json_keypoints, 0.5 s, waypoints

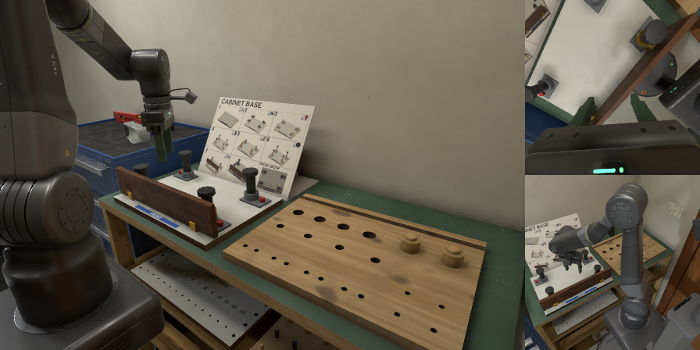R 400 167 183, 0 0 -100, -73 -68 0, 66. Base. Camera -50 -575 443, 69 61 -37, 65 -76 -4
{"arm": {"points": [400.5, 166.9, 303.5, 431.6, 196.2, 183.4, 369.0, 137.6, 183.5]}, "base": [0.0, 0.0, 0.000]}

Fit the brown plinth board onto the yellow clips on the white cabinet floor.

{"arm": {"points": [436.6, 167.6, 338.0, 442.0, 210.0, 218.0, 432.0, 124.8, 218.0]}, "base": [-0.1, -0.1, 0.000]}
